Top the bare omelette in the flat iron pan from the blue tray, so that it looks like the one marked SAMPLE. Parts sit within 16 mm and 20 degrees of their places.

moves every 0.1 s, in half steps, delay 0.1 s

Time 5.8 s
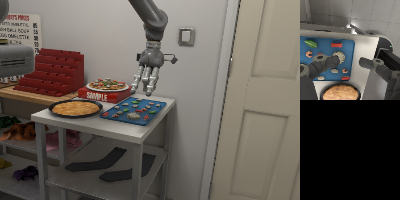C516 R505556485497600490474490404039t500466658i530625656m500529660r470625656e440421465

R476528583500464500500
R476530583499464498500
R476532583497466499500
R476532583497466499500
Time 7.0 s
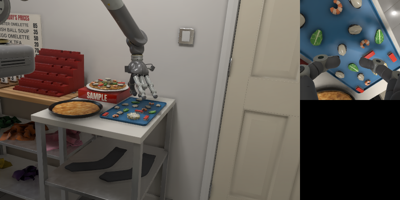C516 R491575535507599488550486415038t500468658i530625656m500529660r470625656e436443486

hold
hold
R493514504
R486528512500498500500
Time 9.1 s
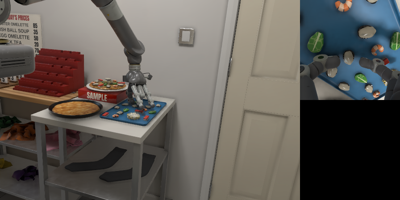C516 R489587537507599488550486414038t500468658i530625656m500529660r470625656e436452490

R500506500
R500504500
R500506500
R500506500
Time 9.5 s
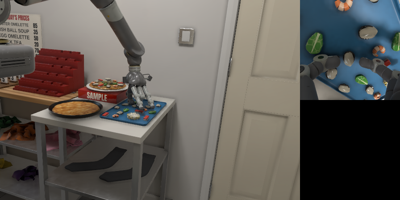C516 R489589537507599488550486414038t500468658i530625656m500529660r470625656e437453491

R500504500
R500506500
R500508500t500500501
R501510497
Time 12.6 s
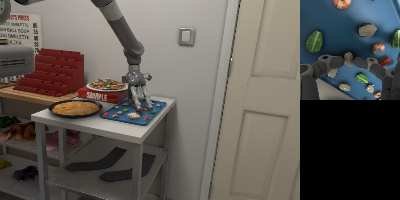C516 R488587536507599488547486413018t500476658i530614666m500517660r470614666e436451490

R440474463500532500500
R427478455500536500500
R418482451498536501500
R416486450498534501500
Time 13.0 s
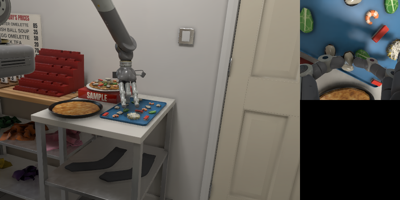C516 R477583529504599488529487405018t500476658i530614666m500517660r470614666e428439489

R415492451498534501500
R415500448498536501500
R416508450498536501500e468474492
R425516456498534501500
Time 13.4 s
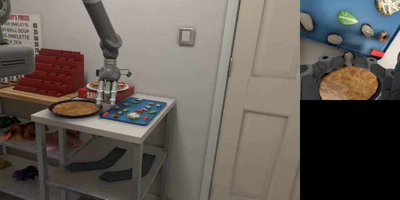C516 R458580518501599487501487401018t500476658i530614666m500517660r470614666e417430487

R437520463498532501500
R455522472498528501500
R470520484499520503500
R487516492
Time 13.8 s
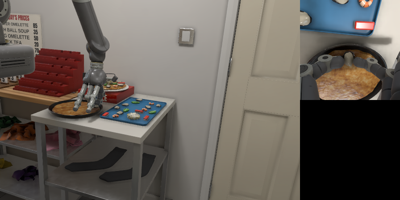C516 R442584508497599487473487405018t500476658i530614666m500517660r470614666e412427487

R498510497500502500500
R500504500
hold
hold
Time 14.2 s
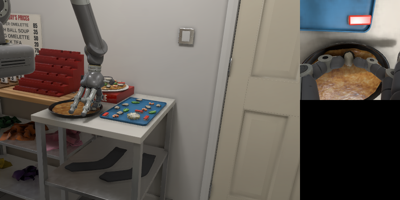C516 R440587507496599487469486406018t500476658i530614666m500517660r470614666e412429488

Ri500505496r500505496
R500502500t500501500i500502499m500499499r500502499
R500504500t500499500i500501500m500501500r500501500
R500502500t500498500m500502500
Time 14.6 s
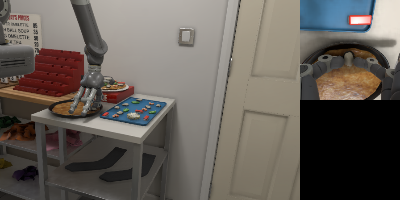C516 R440587507496599487470486406018t500476658i530615665m500517660r470615665e413429488

R500498500t500497500i500499501m500503500r500499501
R500490500t500496500m500504500
R503482501t500491500i500503497m500510500r500503497
R516478502t500493500i500507494m500511500r500507494
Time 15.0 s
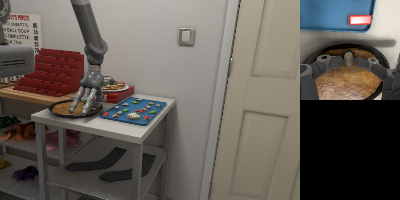C516 R440586507496599487470486406023t500474658i530614666m500520660r470614666e412428488

R535478503500496500500t500495500i500508493r500508493
R563480511500494500500i500508494r500508494
R582484522500494500500i500505496r500505496
R589490537500492500500
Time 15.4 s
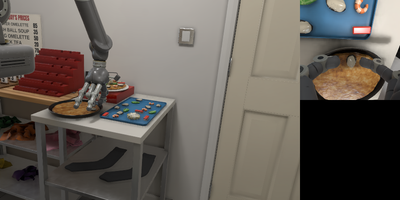C516 R446582508496599487471487405039t500468657i530620661m500530660r470620661e415427486

R589496551500492500500i500501499r500501499e545538511
R580502570500494500500
R566510581500494500500
R547516586500492500500i500503497r500503497
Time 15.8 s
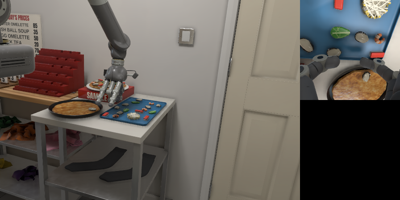C516 R467580520497599486477486404041t500467658i530623659m500531660r470623659e423435488

R532518584502492499500
R520514566502494499500
R508510545502496499500
R503506522
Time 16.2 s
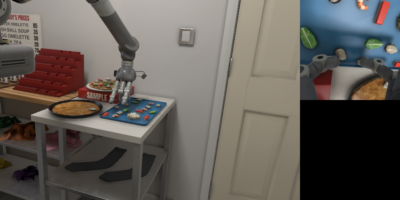C516 R475584537497599485482485403041t500467658i530622659m500531660r470622659e427449494

hold
hold
hold
R497514499t500505500i500502498m500496500r500502498
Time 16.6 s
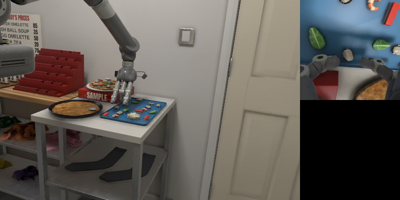C516 R476584540497599486483486402041t500467658i530622659m500531660r470622659e427451495

R497526499t500506500m500495500
R498524501
R501512502t500504500i500503497m500495500r500503497
R500504500m500495500
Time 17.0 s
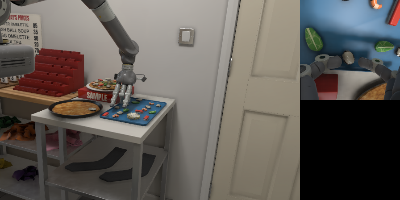C516 R475588540497599486483486402033t500471658i530621660m500527660r470621660e427454496

Rt500502500m500495500
Rt500503500m500495500
Rt500503500m500495500
Rt500504500m500495500
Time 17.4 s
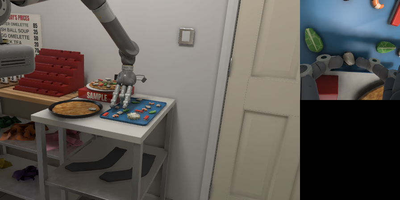C516 R475589540498599486483486402024t500474658i530621660m500521660r470621660e427454496

Rt500504500m500495500
Rt500501500m500499500
Rt500500499i500502498m500498499r500502498
Ri500500499r500500499
Rt500502499i500499500m500496499r500499500
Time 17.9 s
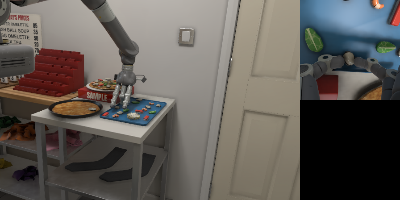C516 R475589540498599486483486402019t500476658i530621661m500518660r470621661e427454496

Ri500499500r500499500
R500496500m500497499
R500492500
R499484491500492500500
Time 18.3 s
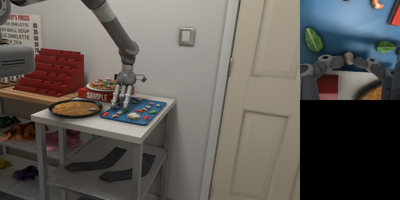C516 R475588540498599486483486402018t500476658i530613666m500518661r470613666e427454496

R500478478500482500500i500505496r500505496
R501476461500474500500e506456477
R502476448500468500500
R500478438500464500500
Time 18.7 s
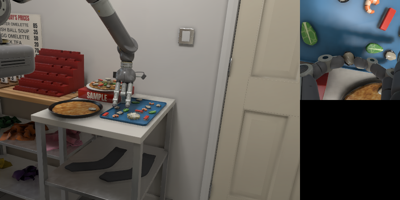C516 R475585536499599486495486401018t500476658i530614666m500518661r470614666e427447493

R495480434500464500500
R492486433498466501500
R489490436498464501500
R483494442500464500500
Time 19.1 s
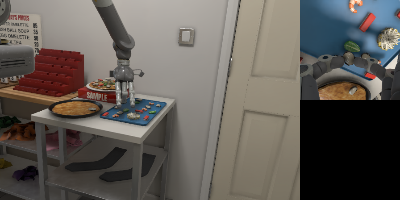C516 R475580521503599487523487404018t500476658i530614666m500518661r470614666e428436486

R481494446500466500500
R479496449497466499500
R475498454497466499500
R470500458498464501500
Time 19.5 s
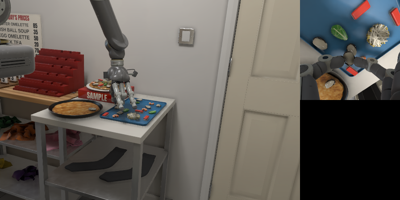C516 R470579508507599488551486415018t500476658i530614666m500518661r470614666e427428480

R466500460500466500500
R464500464500466500500
R460500469498464501500
R455500472498464501500
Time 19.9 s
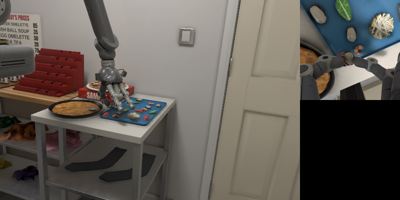C516 R462579499510599491572486432018t500476658i530614666m500518661r470614666e425422477

R453500476500466500500
R450500478500466500500
R446500483500466500500
R442502488500466500500
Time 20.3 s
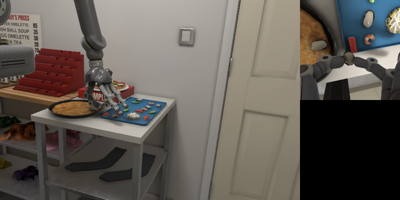C516 R451579494513599494588486455018t500476658i530614666m500518661r470614666e420418475

R438504490500466500500
R435506495498464501500
R434508498498464501500
R438514500500466500500
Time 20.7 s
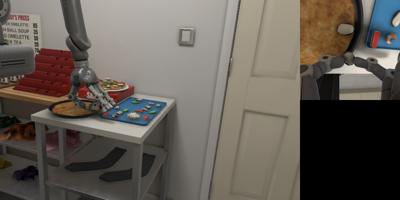C516 R439580493514599497596486477018t500476658i530614666m500518661r470614666e411416477

R443518501500466500500
R456520503501472502500
R473520503501480502500
R487516502500488500500
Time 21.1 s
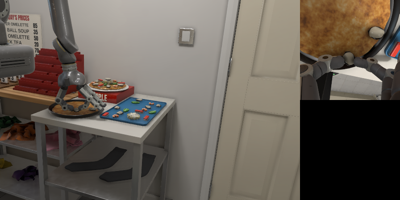C516 R426584493514599501599486504018t500476658i530614666m500518661r470614666e401418482

R497510502
R500506500
hold
hold
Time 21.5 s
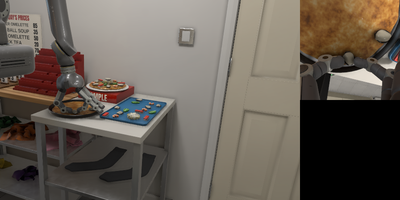C516 R425587493514599501599486507018t500476658i530614666m500518661r470614666e399421484

hold
R498502501t500501500i500503498r500503498
Ri500501499m500499500r500501499
Rt500499500i500501500m500501500r500501500
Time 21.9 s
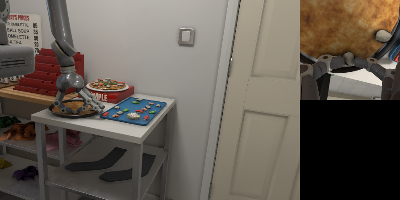C516 R425587493514599501599486507018t500476658i530615666m500518661r470615666e399421485

R500498500t500498500i500499501m500503500r500499501
R500490500t500496500m500504500
R501484502t500494500i500501499m500508500r500501499
R511478505t500491500i500505496m500511500r500505496
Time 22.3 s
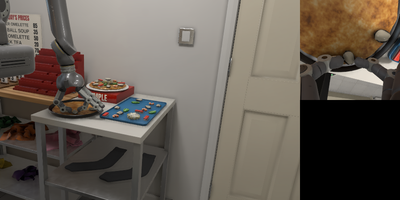C516 R425585494514599501599486507023t500474658i530615665m500520661r470615665e399420484

R527476511t500494500i500508494r500508494
R548480521i500507494r500507494
R566484531500502500500t500499500i500505495r500505495
R581490540e581502478
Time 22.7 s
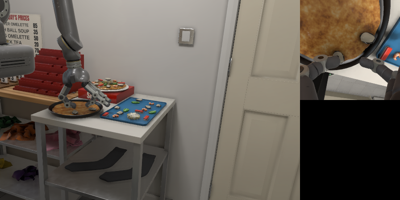C516 R433581497514599501599486507040t500467658i530621660m500530661r470621660e405417479

R591494543i500505496r500505496e589512479
R596498544i500505496r500505496e582518482
R595502545500502500500e573526487
R592506545e567532492
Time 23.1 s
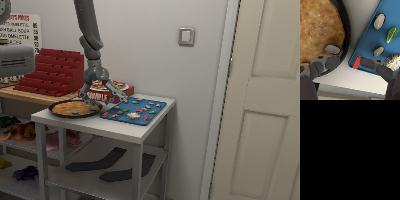C516 R453580507514599501599486506040t500467658i530623659m500531661r470623659e423419475

R592510545e562536495
R584516540e555540500
R573518534e544540502
R551514526502502499500
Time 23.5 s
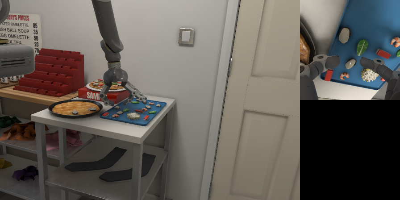C516 R470582515514599500599486506040t500467658i530625657m500531661r470625657e437427474

R533510517
R514506507
R506502501
hold
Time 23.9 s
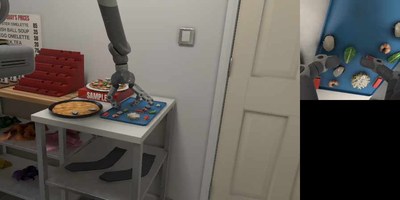C516 R479585519514599501599486505040t500467658i530625657m500531661r470625657e442432474

hold
R500514500500486500500t500505500m500495500
R501526502500474500500t500506500
R501524502500480500500m500494500
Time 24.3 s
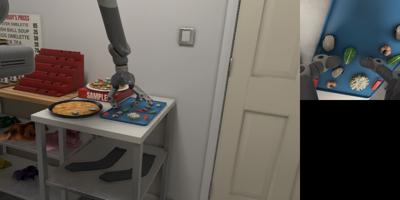C516 R479587519514599501598486512037t500469658i530625657m500529661r470625657e443433474

R499512503500490500500t500504500m500494500
R498504501m500494500
Rt500502500m500494500
Rt500503500m500494500
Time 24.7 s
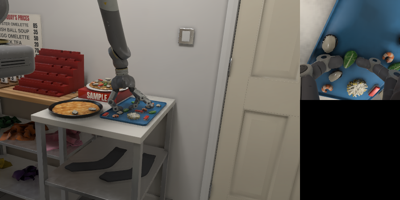C516 R479589520514599502597486519026t500473658i530625657m500523661r470625657e444436475

Rt500504500m500494500
Rt500500499m500498499
Rt500500499i500497502m500498498r500497502
Rt500502499i500496504m500496498r500496504
